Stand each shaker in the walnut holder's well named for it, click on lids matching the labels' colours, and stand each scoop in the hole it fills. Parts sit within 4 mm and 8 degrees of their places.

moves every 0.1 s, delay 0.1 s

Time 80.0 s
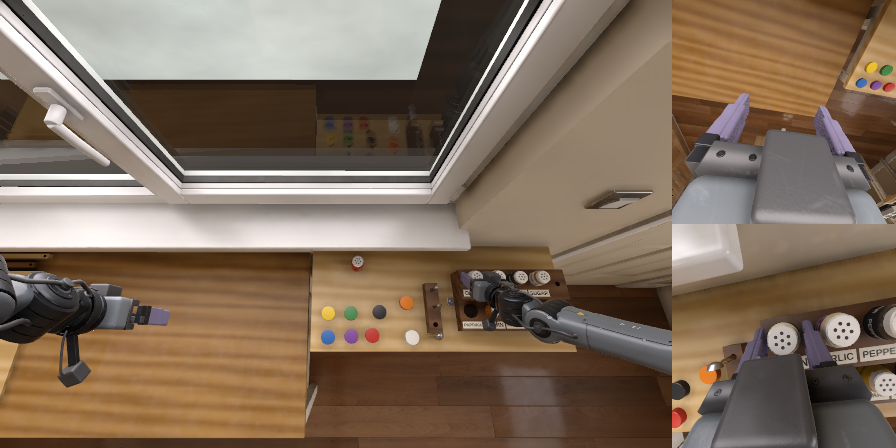C568 R604726295500586551600501500051e633599237 L403654261500600500600500499094e353562213 E500569

hold
hold
R499483500
R496466500500500500505
R483462501499501499500
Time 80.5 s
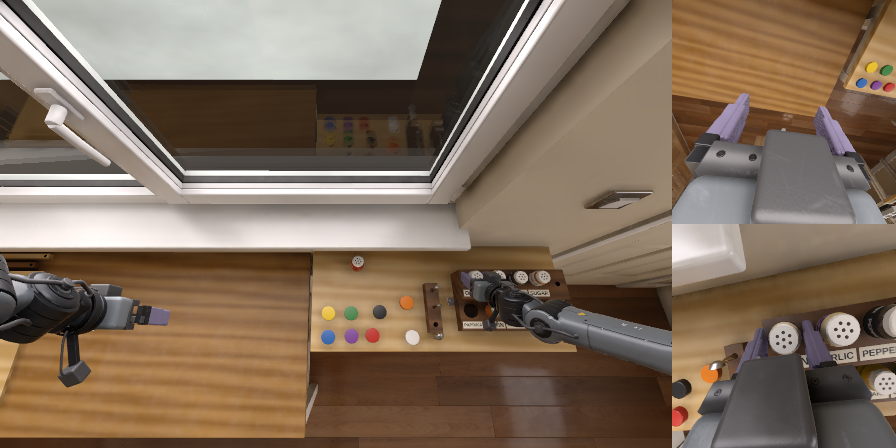C568 R604721295500586551600501500051e637594234 L403654261500600500600500499094e353562213 E500569

R464468503498500500500
R449481504498500500500e494501515
R445493504497500500500e486510526
R441501503496500500500e480516531
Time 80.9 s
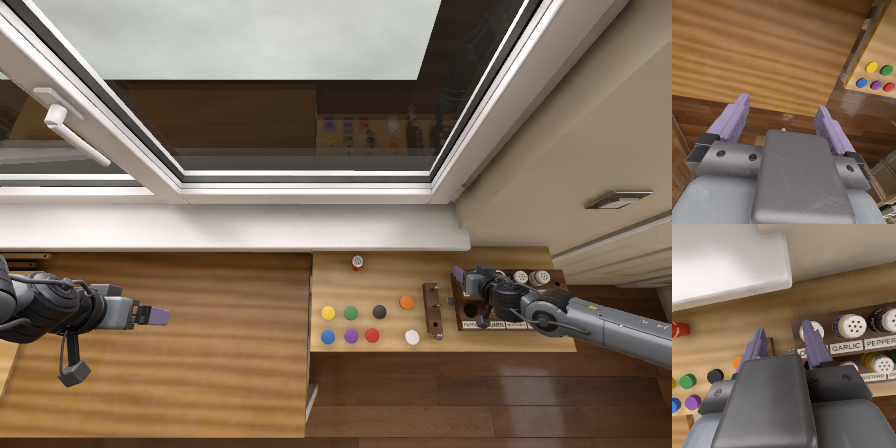C568 R587710296500587549600500499051e635593239 L403654261500600500600500499094e353562213 E500569

R442503503496500500500e474521532
R441504503495500500500e470523532
R442504503495500500500e466524531
R442504503495500500500e462525529
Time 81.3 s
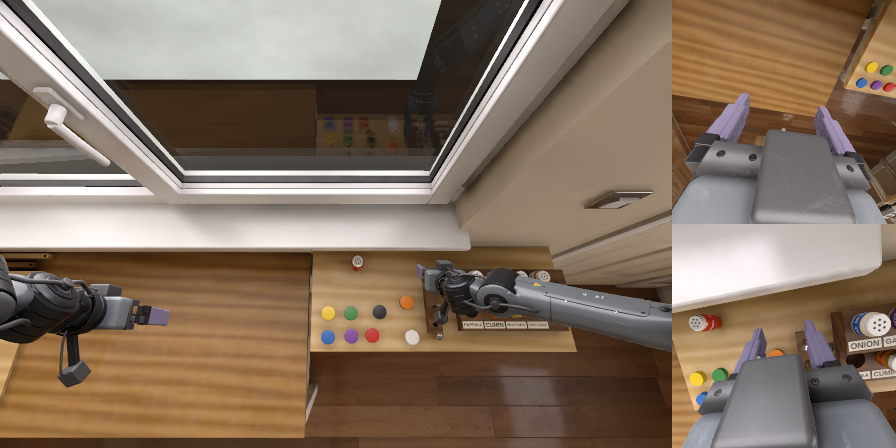C568 R561711298500590543600500499056e622603253 L403654261500600500600500499094e353562213 E500569

R442504502495500500500e458525526
R441504503496500500500e454525523
R442506503496500500500e452524520
R448510503497500500500e453522515
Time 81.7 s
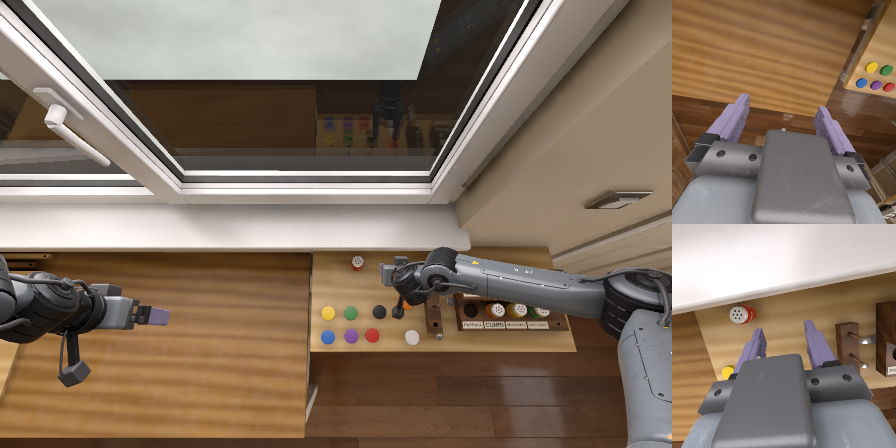C568 R538713299500593537600500500056e607611262 L403654261500600500600500499094e353562213 E500569

R456513502498500500500e458519510
R471513501
R486512501
R496509501
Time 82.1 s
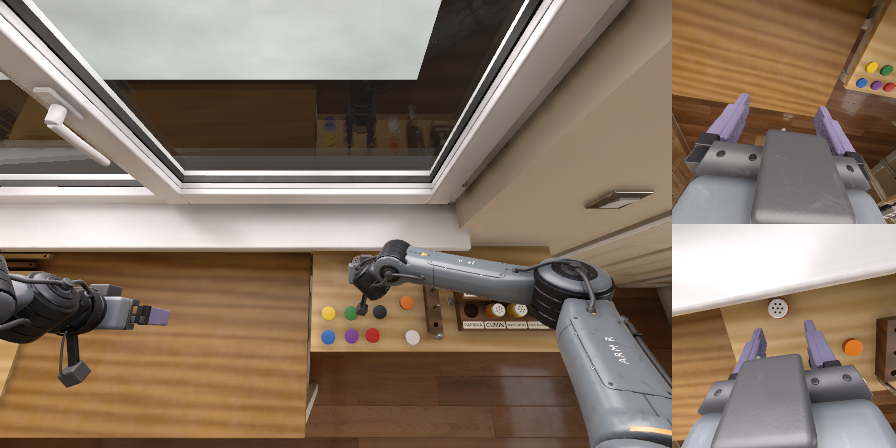C568 R518718300500594534600500499056e589620267 L402653261500600500600500499094e353562213 E500569

R498506500
R499503499
R500501500
hold
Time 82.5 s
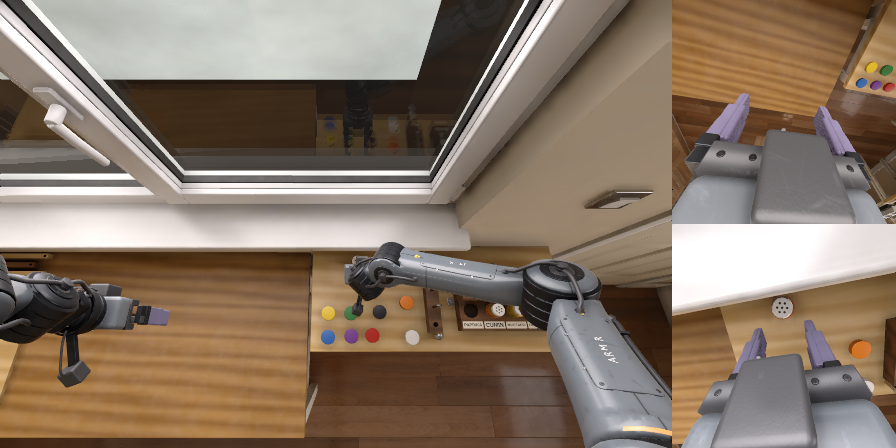C568 R517721300500594534600500499056e588621266 L403653261500600500600500499094e353562213 E500569

hold
R499510505511500500500e497499502
R500520509522500500500e489498506
R501527513518500500500e481501506
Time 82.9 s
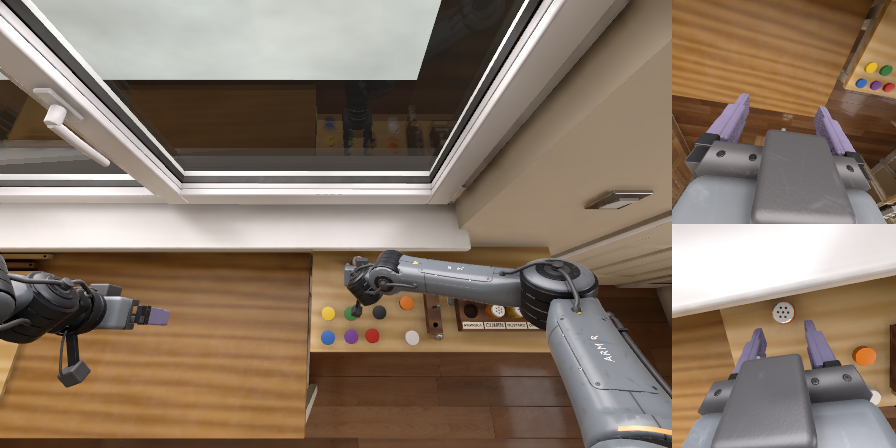C568 R517725302500587549600500499056e585620268 L403654261500600500600500499094e353562213 E500569

R501529519509500500500e477507502
R500526520e479509499
R500522515501500500473e483508497
R501514508e490505498
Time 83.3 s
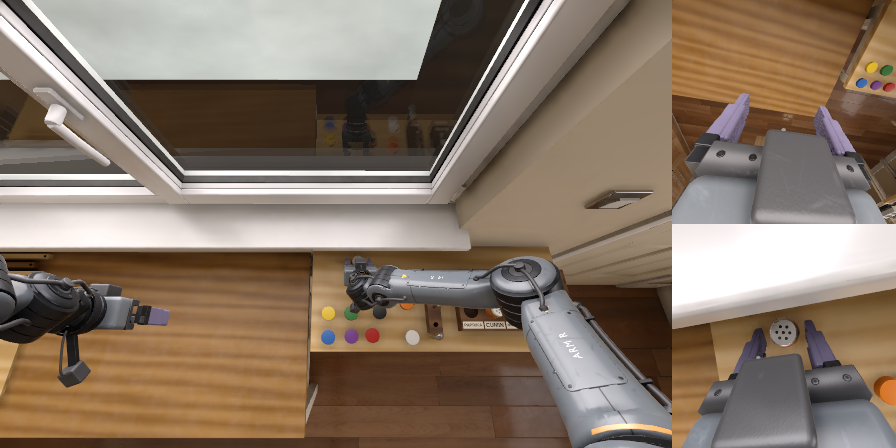C568 R517736309501583556600500499056e578623268 L403654261500600500600500499094e353562213 E500569

Re497501499
hold
hold
hold
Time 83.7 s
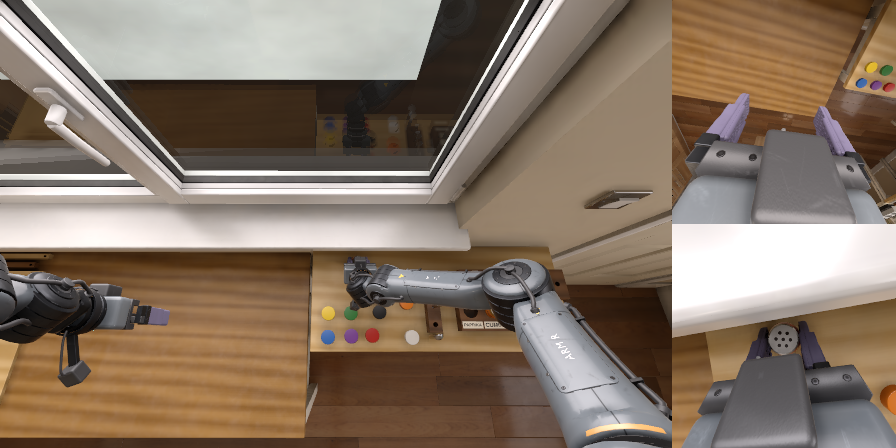C568 R518738311501583556600500499040e575624267 L403654261500600500600500499094e353562213 E500569

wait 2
R500487493
R500473485
R501464481e524486505
R502462480e526486503
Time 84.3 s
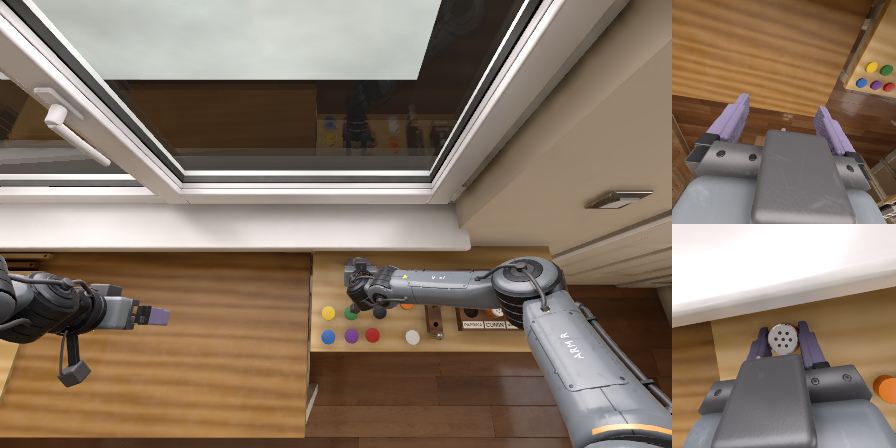C568 R518730306501583556600500499040e583621269 L403654261500600500600500499094e353562213 E500569

R513458484500500500500e534483500
R527458487e542478498
R543468488e544472497
R552483484e541467497
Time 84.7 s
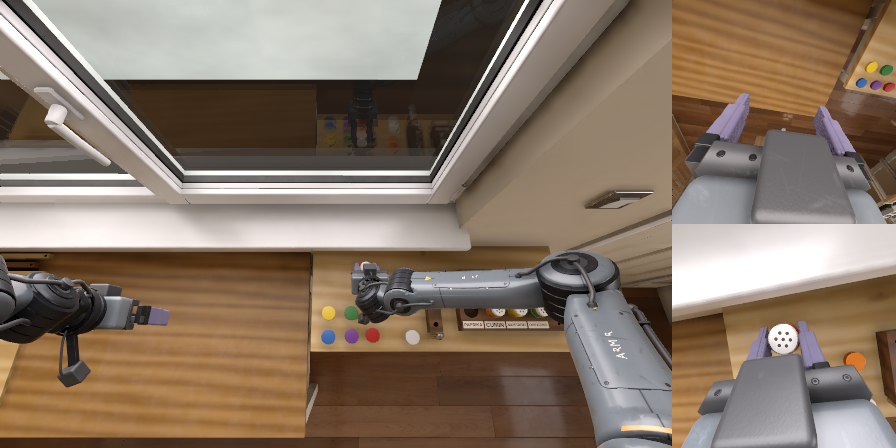C568 R526712299500583556600500500040e600611268 L403654261500600500600500499094e353562213 E500569

R557493481e538467494
R558498481e541476481
R558499481e546486466
R558499480e547491454
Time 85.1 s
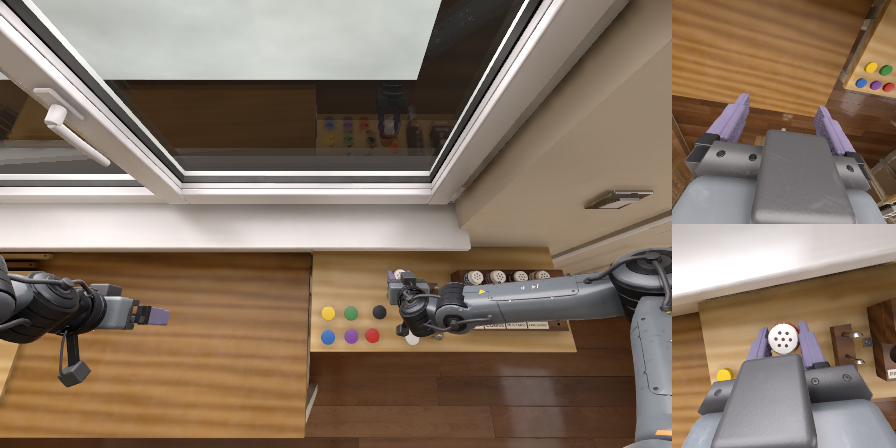C568 R551709291500583555600500499040e618600259 L403654261500600500600500499094e353562213 E500569

R557499481e544492446
R557498482e539490442
R557498481e533486443
R558500481e526481451
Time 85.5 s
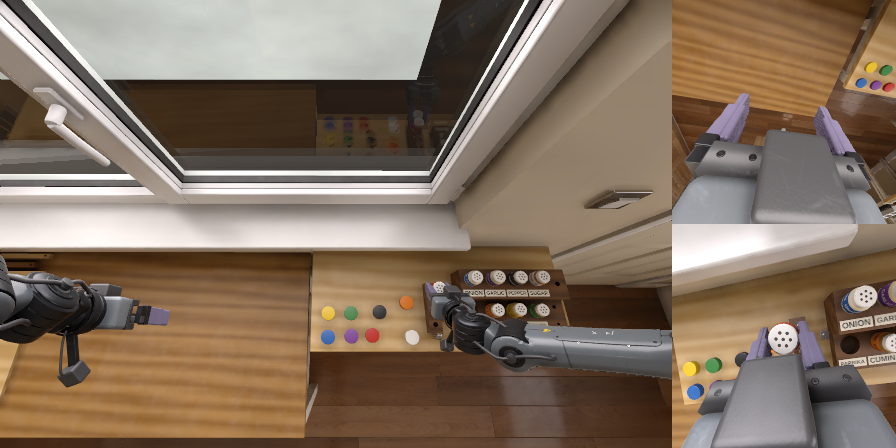C568 R576708282500583555600500499040e636595234 L403654261500600500600500499094e353562213 E500569

R557506482e518483460
R553514483
R539527487
R523537493
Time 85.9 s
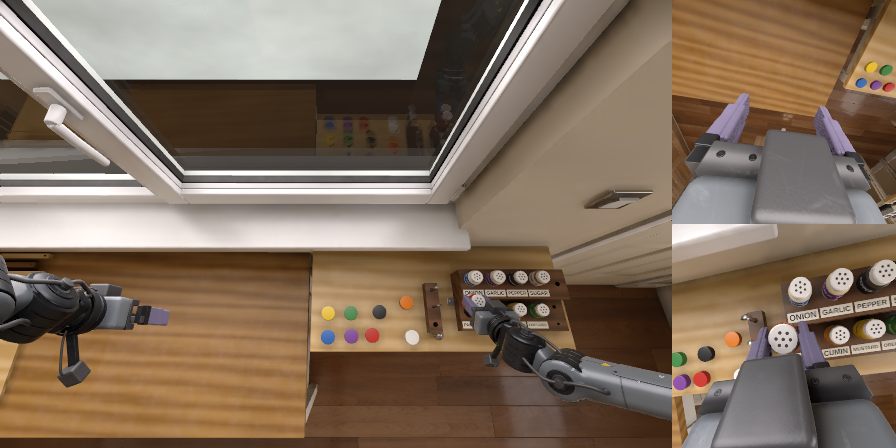C568 R600713274500583556600500499040e640592223 L403654261500600500600500499094e353562213 E500569

R509533497
R502522498
R501512499
R500507500
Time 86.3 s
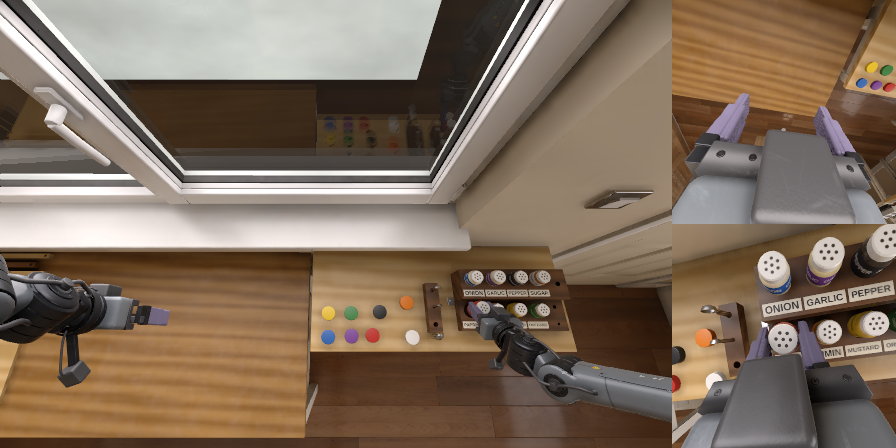C568 R604725273500583556600500500040e637599226 L403654261500600500600500499094e353562213 E500569

hold
hold
hold
hold
R501509500501500500500
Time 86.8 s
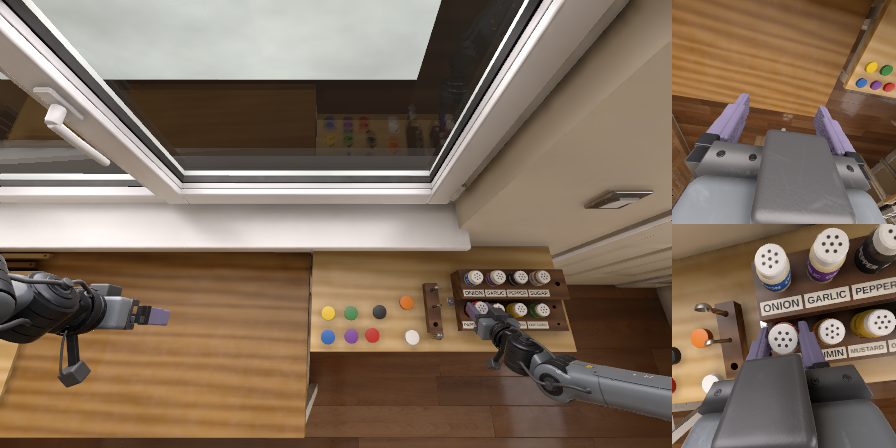C568 R604727273500583556600500499040e637600226 L403654261500600500600500499094e353562213 E500569

R501519500
R499521500e489517509
R499518500500500500512
R500510501
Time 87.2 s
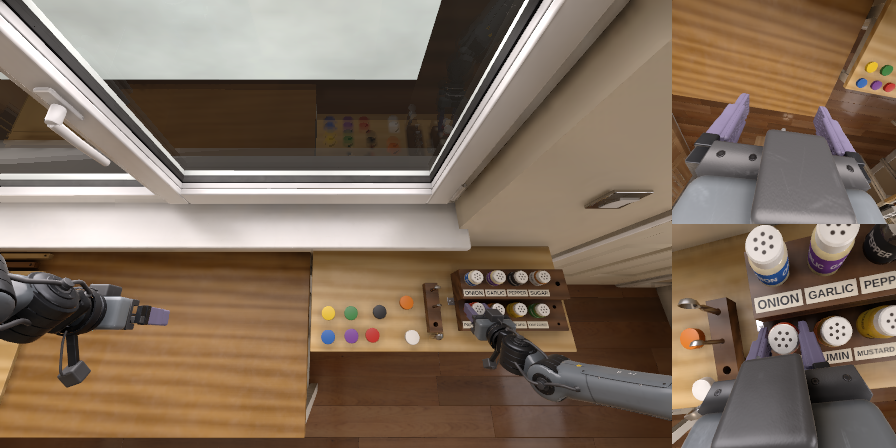C568 R604734273500582557600500500040e632607229 L403654261500600500600500499094e353562213 E500569

hold
hold
hold
hold
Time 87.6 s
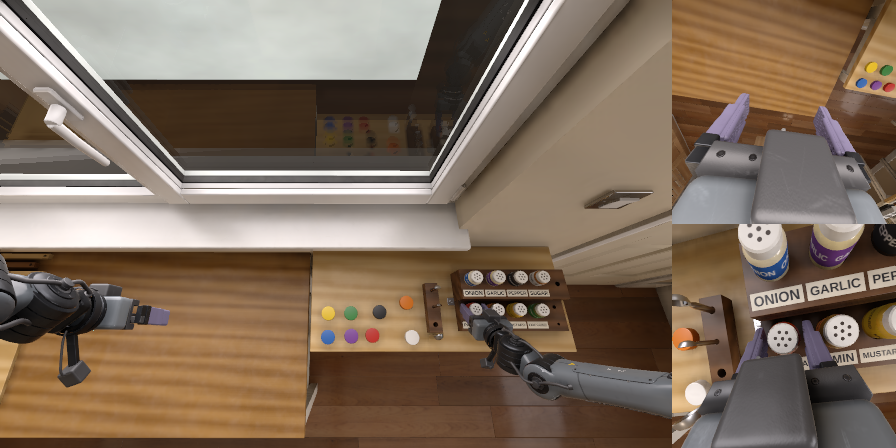C568 R604736273500583556600500499052e632607229 L403654261500600500600500499094e353562213 E500569

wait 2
R499482500
R496465498499498500504
R483460492496491500500
R466465486492482499500
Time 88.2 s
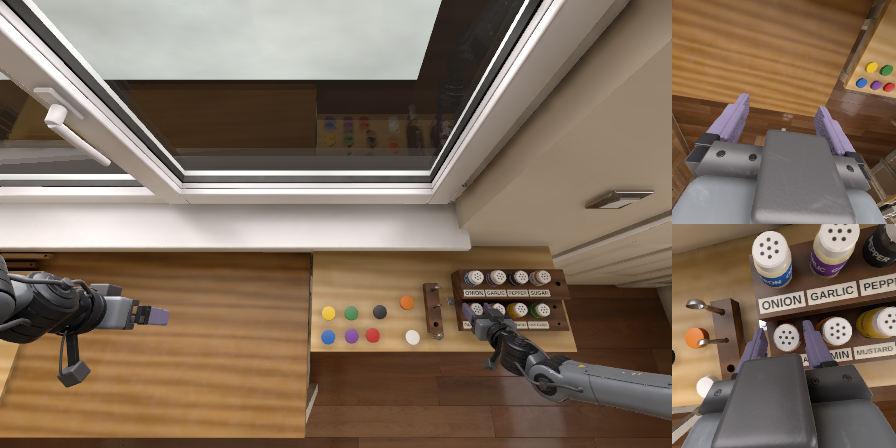C568 R603726272499583555600500503052e638598226 L403654261500600500600500499094e353562213 E500569

R458477483488475498500
R459489482485469496500e502485510
R462496482484466494500
R465499483485466492500
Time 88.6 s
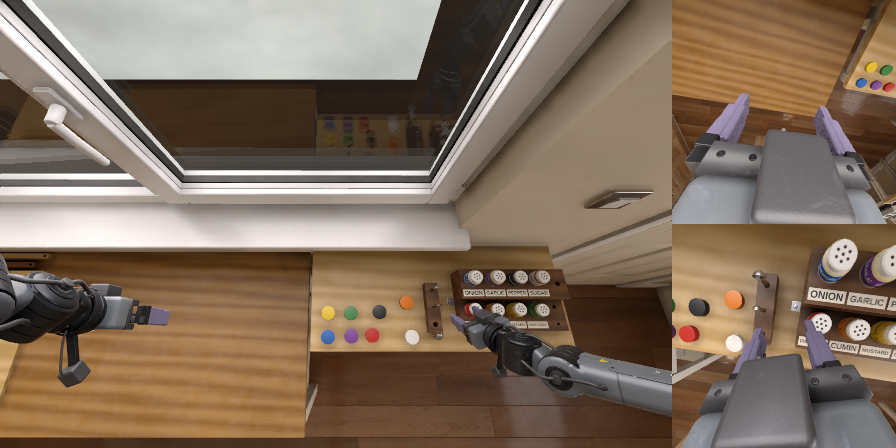C568 R585717264485592535591499542056e639591228 L403654261500600500600500499094e353562213 E500569

R467500482486467490500
R467501482487467488500
R463507481489467487500e467521551
R462514482491469487500e455528555
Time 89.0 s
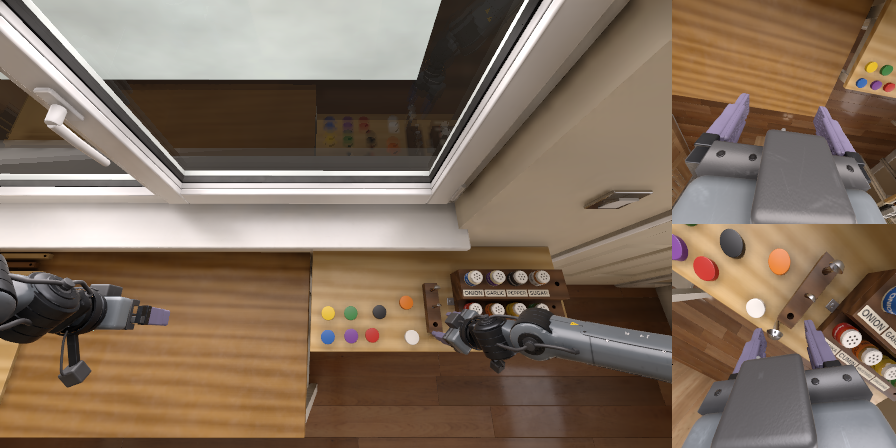C568 R570717257489599508559500581056e630596245 L403654261500600500600500499094e353563213 E500569

R470527487495479490500e456532540
R481536492498490495500e464531522
R491532494498496498500
R497522498
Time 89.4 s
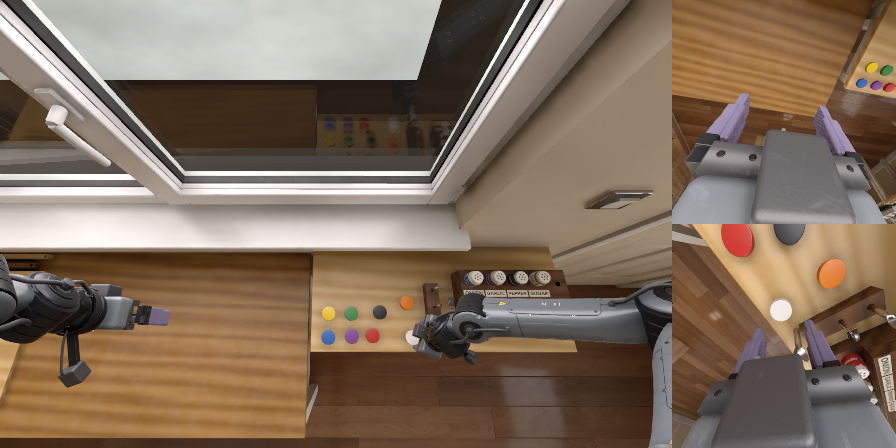C568 R559729252499600500535500594056e615608257 L403654261500600500600500499094e353562213 E500569

R500513500
R500507499
hold
hold
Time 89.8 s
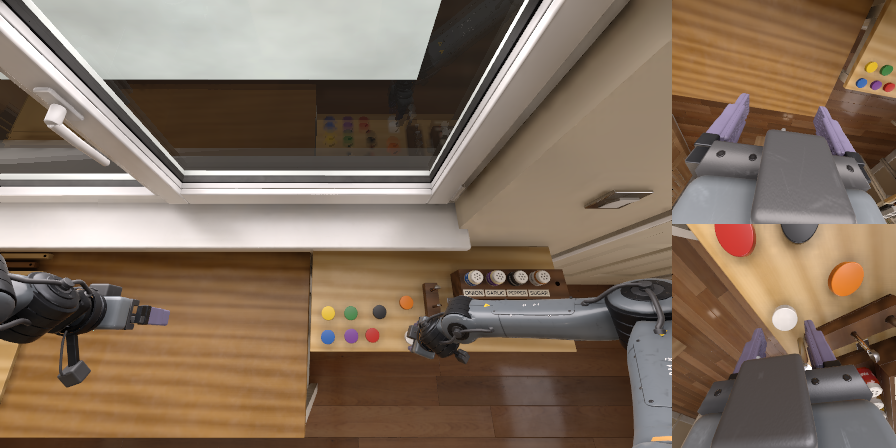C568 R558735251500600500535501594056e613611257 L403654261500600500600500499094e353562213 E500569

hold
R501514501
R500528501
R499528500
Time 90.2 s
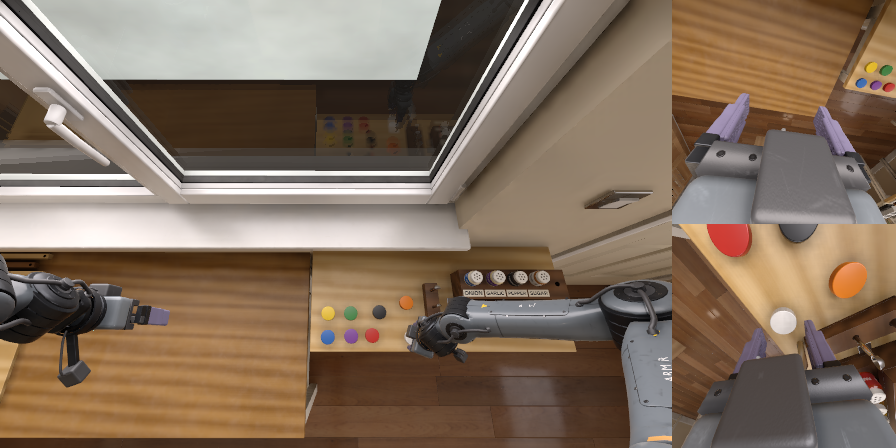C568 R559739252500600499535501594056e612612256 L403654261500600500600500499094e353562213 E500569

R499521500
R501511500
hold
R500500501
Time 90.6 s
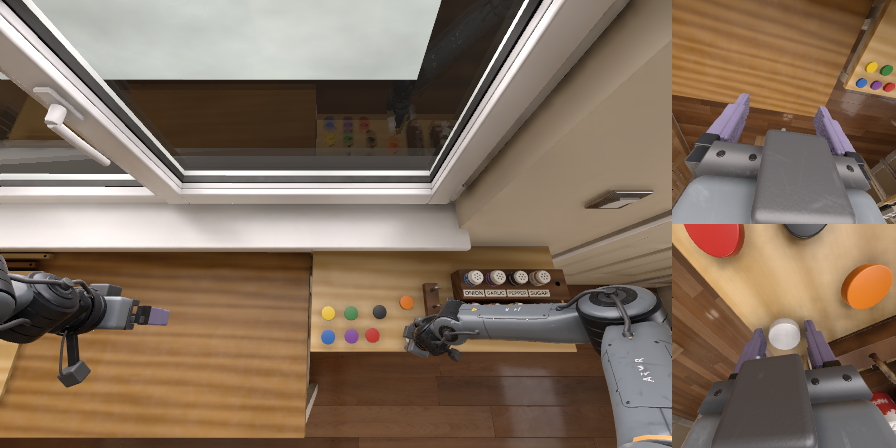C568 R558747251500600499535501594056e608618255 L403654261500600500600500499094e353562213 E500569

R500500501501500500473
hold
hold
hold
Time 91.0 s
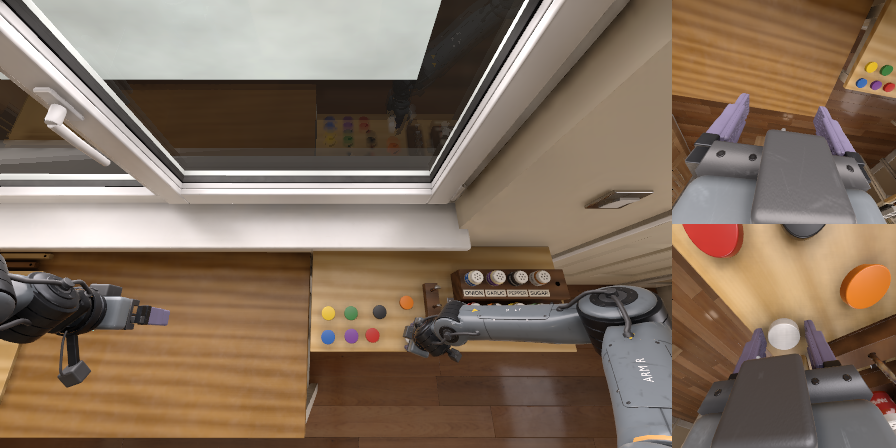C568 R558747252500600500535500594056e608618255 L403654261500600500600500499094e353562213 E500569

hold
hold
hold
hold
R500482500
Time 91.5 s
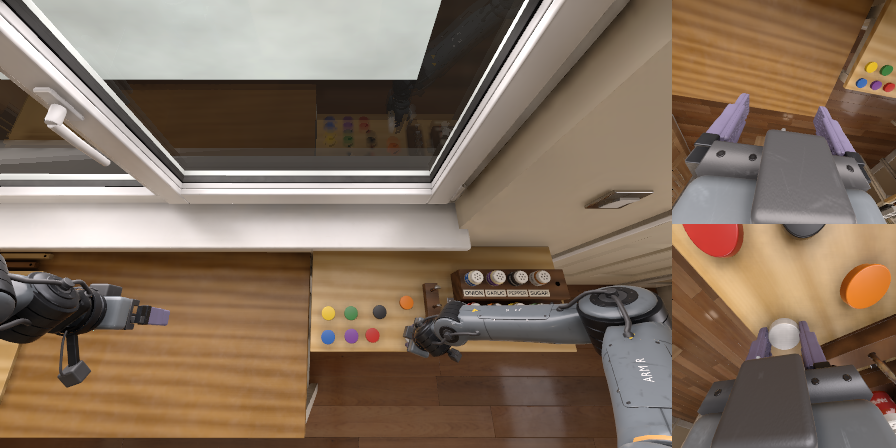C568 R558747252500600500535500594042e608618255 L403654261500600500600500499094e353562213 E500569

R500463500
R502450501
R504445502
R517449508499503499500
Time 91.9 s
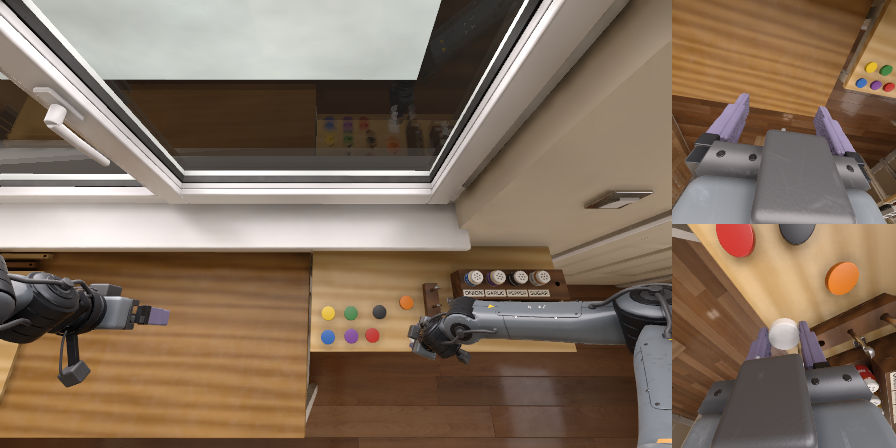C568 R559726252499600501535500594042e619607254 L403654261500600500600500499094e353562213 E500569

R533459515499507499500e530464488
R545474520500512500500e531465480
R552486523500516500500
R555493524500519500500
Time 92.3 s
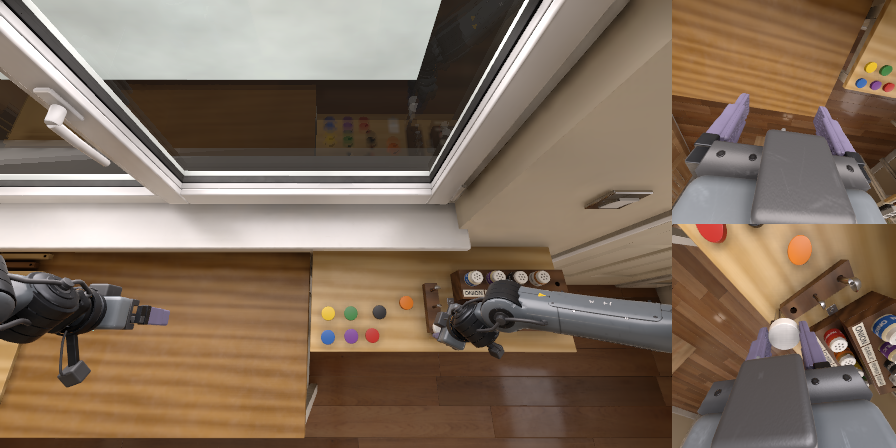C568 R577714260500600500550500587041e632593246 L403654261500600500600500499094e353562213 E500569

R556496525500522500500
R556496524500525500500
R555496524500527500500
R555496525500527500500e507489490
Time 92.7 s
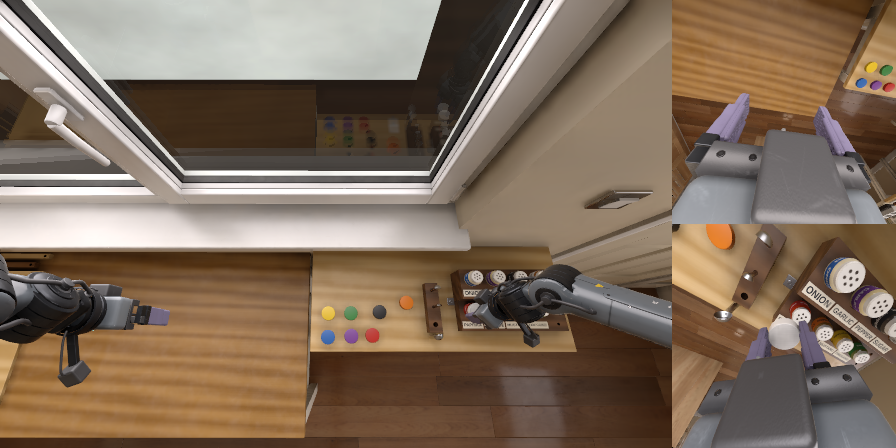C568 R602712271500600500578500562041e638586236 L403654261500600500600500499094e353562213 E500569

R556496525501526500500e504491495
R556496525501526499500
R555497523500525499500
R555497524500522500500
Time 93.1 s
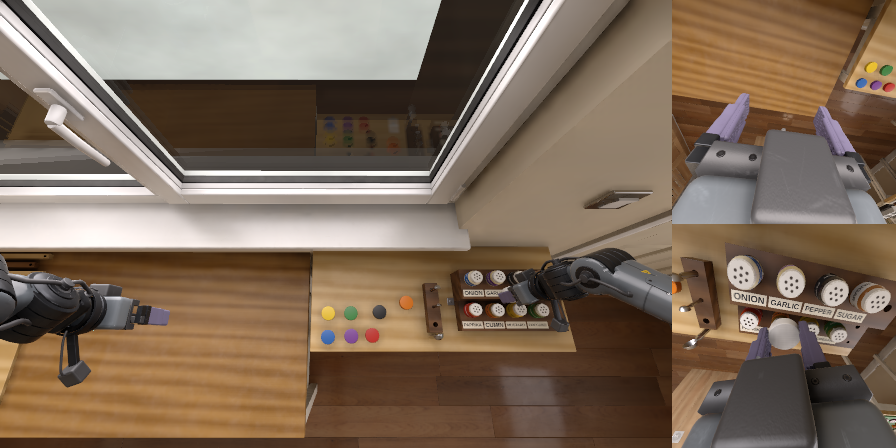C568 R627710281500600500596500526041e639584235 L403654261500600500600500499094e353562213 E500569

R554497524500519500500
R550502522500516500500
R544507519500511499500
R531510514500506499500
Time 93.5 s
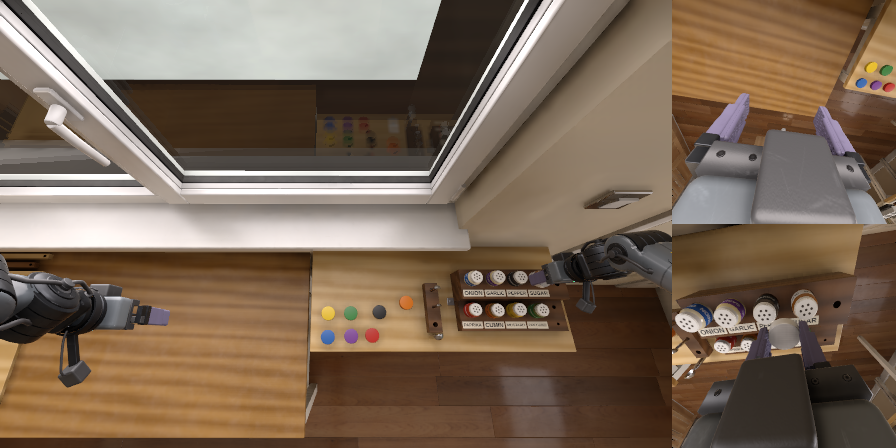C568 R649711291500600500600500502041e636588240 L403654261500600500600500499094e353562213 E500569

R517511507501503499500
R507510503
R502507501
R500503501500500500500
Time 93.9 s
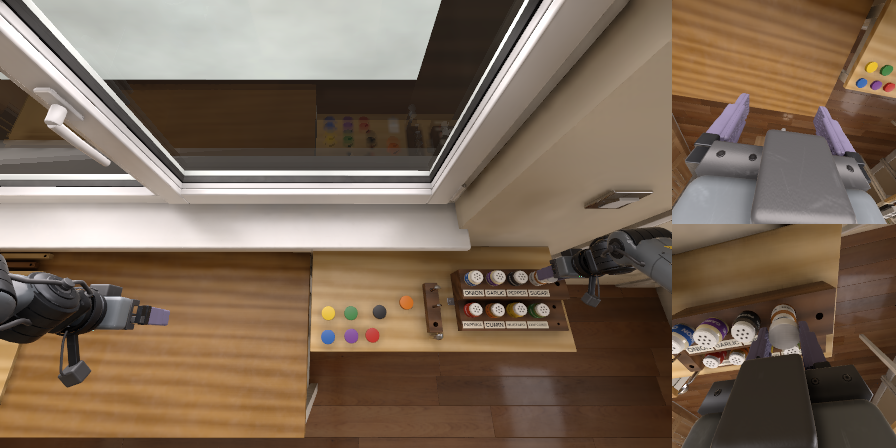C568 R654715293500600501600500499041e633592244 L403654261500600500600500499094e353562213 E500569

hold
hold
hold
R500505500
R500510500
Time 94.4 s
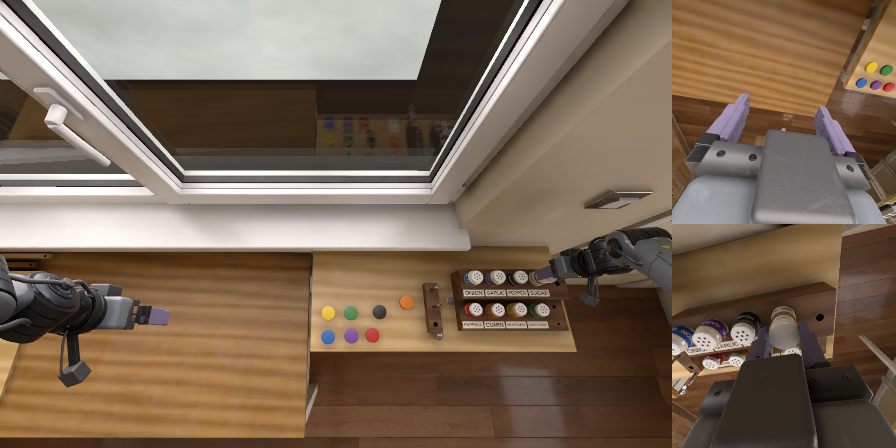C568 R654716293500600501600500499041e632593244 L403654261500600500600500499094e353562213 E500569

R500513500
R500514501
R501514500
R499509500
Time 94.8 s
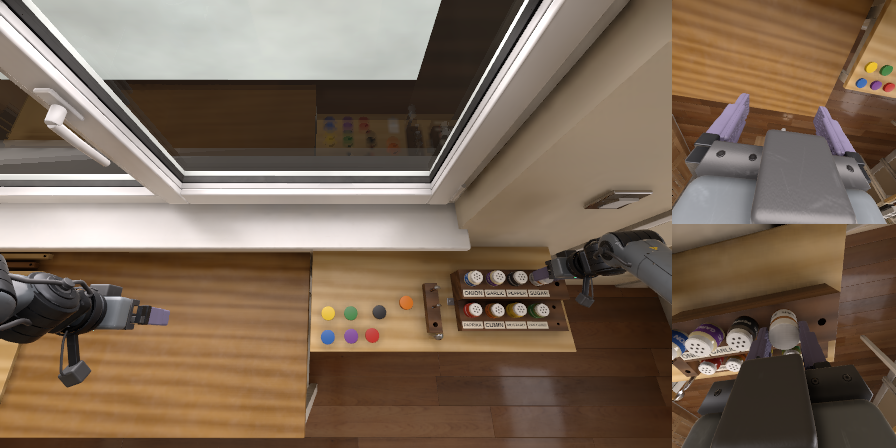C568 R654720293500600500600500499042e630596246 L403654261500600500600500499094e353562213 E500569

R499509499
hold
hold
R499502500
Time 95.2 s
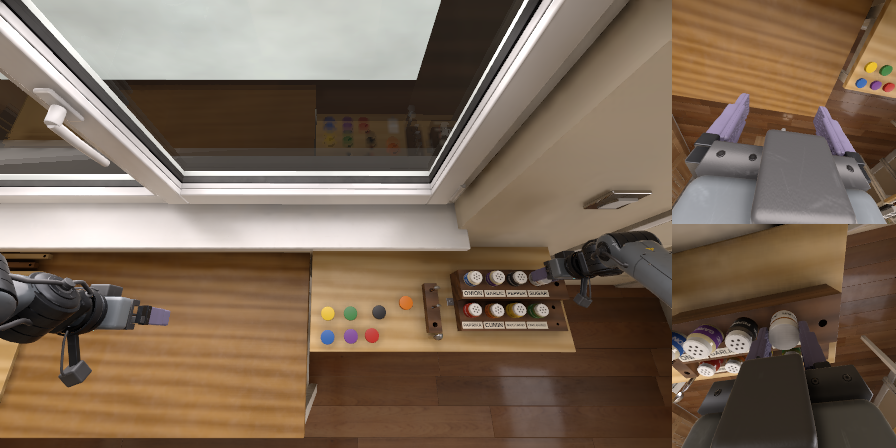C568 R654721293500600501600500499041e630597246 L403654261500600500600500499094e353563213 E500569

R499496500e503493501
R500491500
R501489500
R501493500
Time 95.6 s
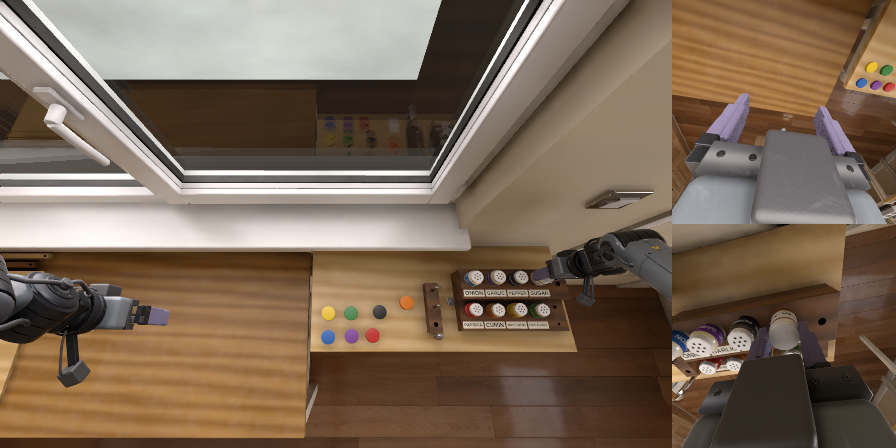C568 R654717293500600501600500499041e632593245 L403653261500600500600500499094e353562213 E500569

hold
hold
R500499500
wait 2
R500504500
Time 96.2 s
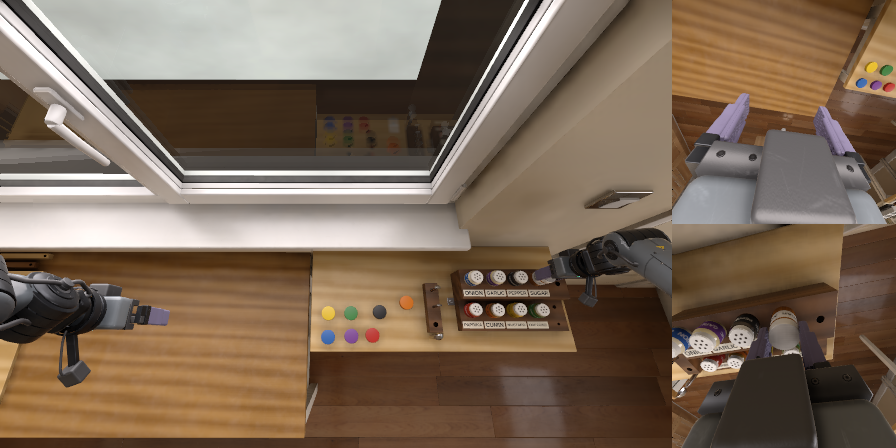C568 R654717293500600501600500499041e632592245 L403654261500600500600500499094e353562213 E500569

R500508500
R499508500
R500506500500500500510
hold
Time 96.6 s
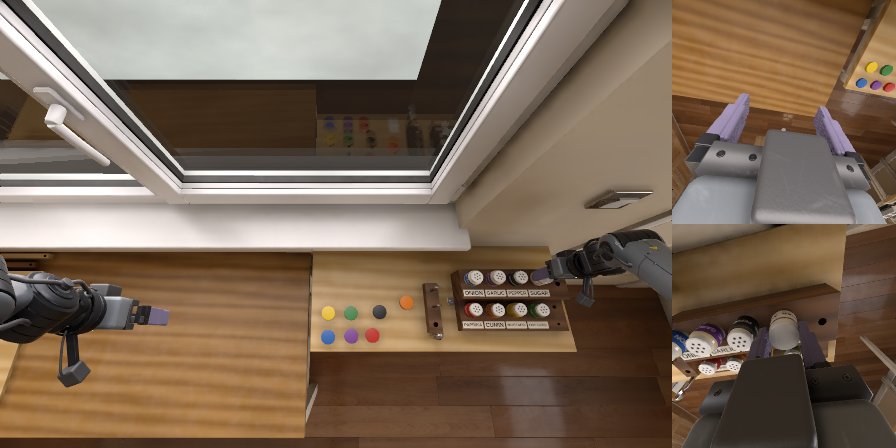C568 R654720293500600500600500499041e630595246 L403654261500600500600500499094e353562213 E500569

R500501500
hold
hold
hold
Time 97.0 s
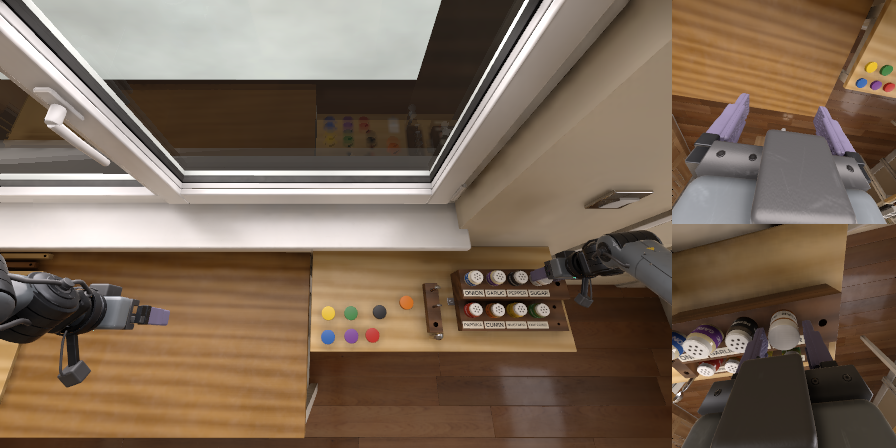C568 R654720293500600501600500499051e630595247 L403654261500600500600500499094e353562213 E500569

R493485499
R483472497500500500505
R467475494
R450486491
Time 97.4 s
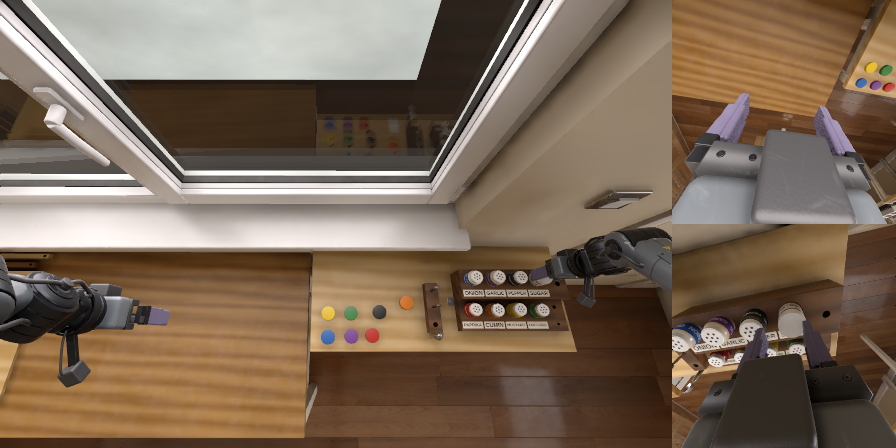C568 R646712292500600501600500499051e636588241 L403654261500600500600500499094e353562213 E500569

R441496491e504492496
R441502491
R441505491
R441506488
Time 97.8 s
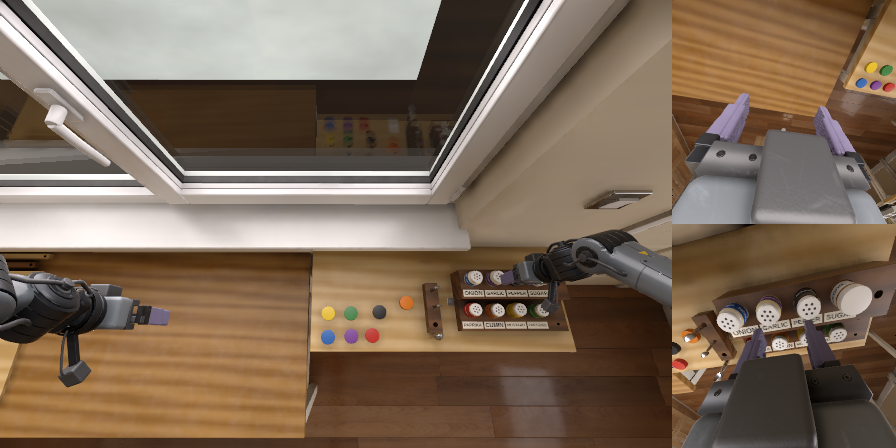C568 R620712288501600501600499499056e636587240 L403654261500600500600500499094e353562213 E500569

R441506489
R441506491
R441505490e486512519
R442505490e483513522
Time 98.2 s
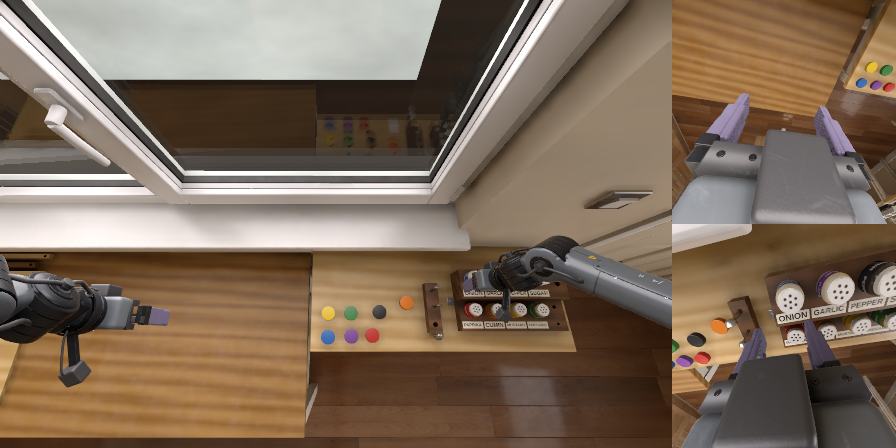C568 R594714283500600501600500499056e632592246 L403654261500600500600500499094e353562213 E500569

R442505491e480517522
R441506489499500500500e476520522
R441506490e472521523
R441506491e469521523
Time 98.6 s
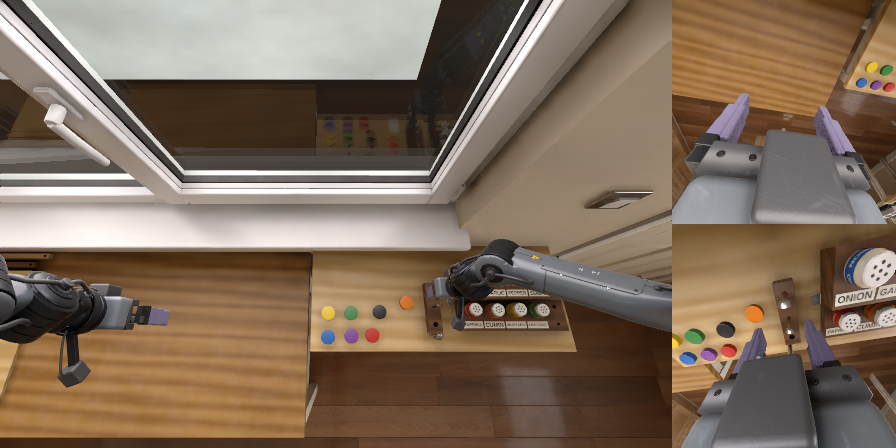C568 R568717279500600500600500499056e621600256 L403654261500600500600500499094e353562213 E500569

R442506490e466521522
R442505489e462522521
R441505490e459522519
R441506491e455521517
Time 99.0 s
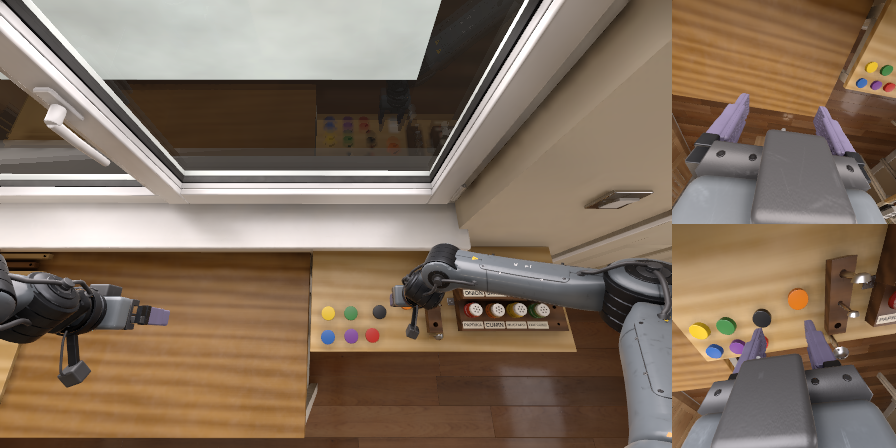C568 R541719275500600500600500499056e604610265 L403654261500600500600500499094e353562213 E500569

R442509490e452521513
R444512490e451522508
R452520491e455521502
R464527494e462519498
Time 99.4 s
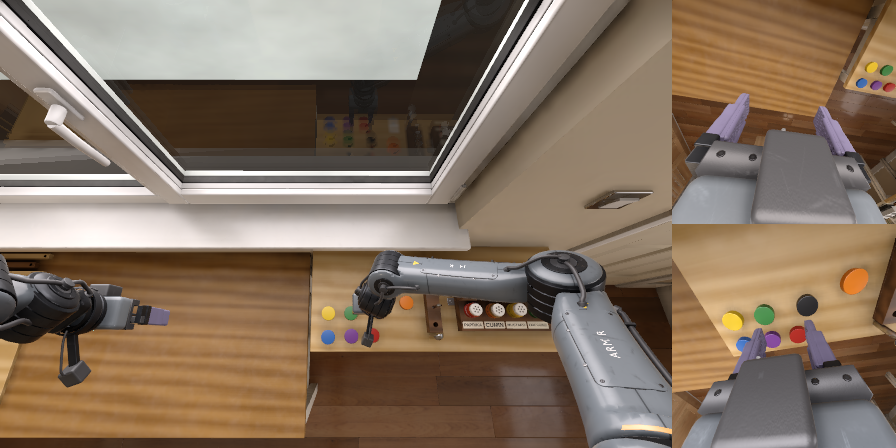C568 R519723271500600500600500499056e588617269 L403654261500600500600500499094e353562213 E500569

R480526497
R492519499
R498511500
R500507500500500501500
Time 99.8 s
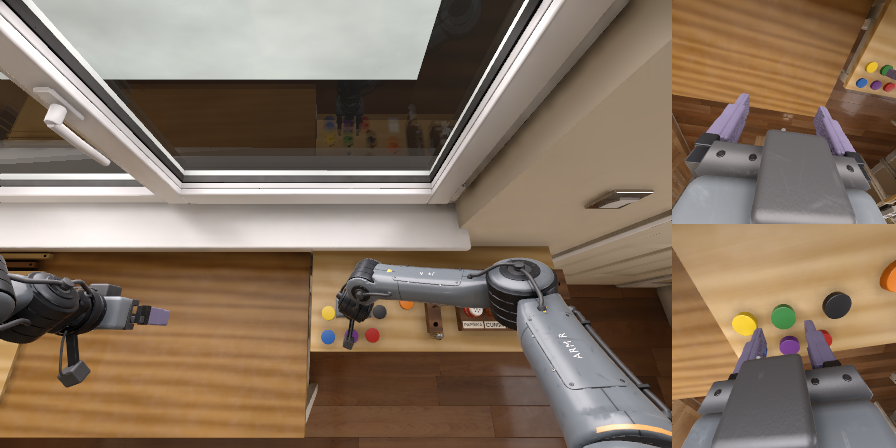C568 R512734270501600500600499499056e575624267 L403653261500600500600500499094e353562213 E500569

hold
hold
R500500500
hold
R500502500
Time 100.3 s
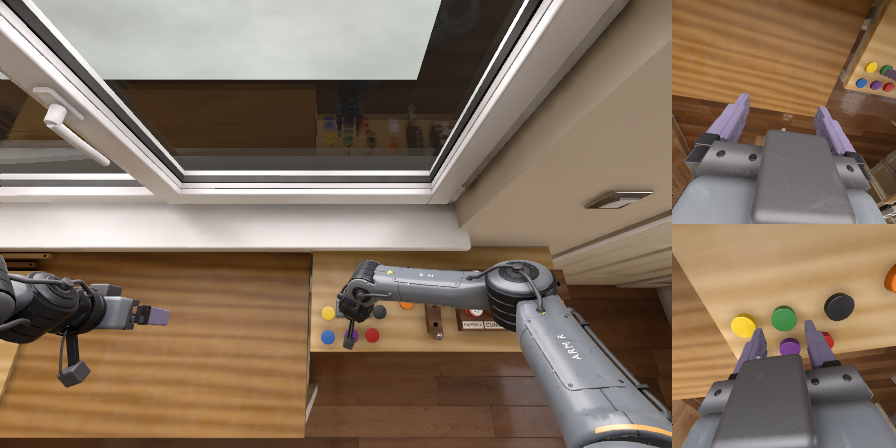C568 R512735270500600500600500499056e575625267 L403654261500600500600500499094e353562213 E500569

R500514500
R499526500
R499528500
R500522500e488506495
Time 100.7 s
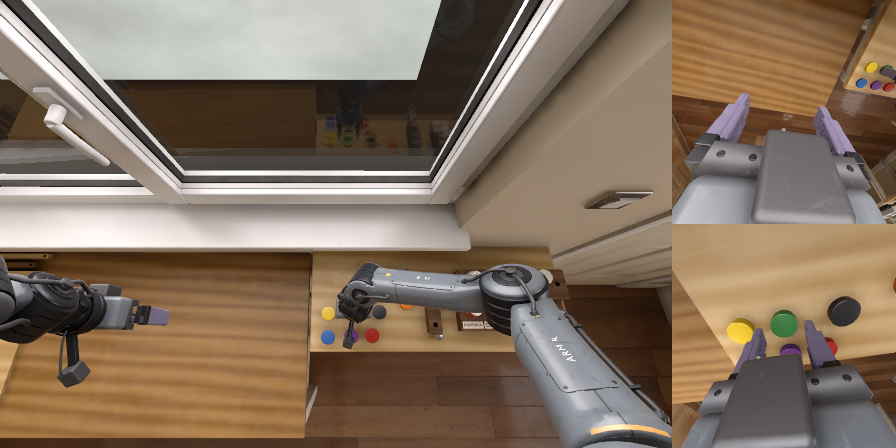C568 R511742270500600499600500499056e571628264 L403653261500600500600500499094e353562213 E500569

R500511500
R500503501
hold
R500500500500500500472
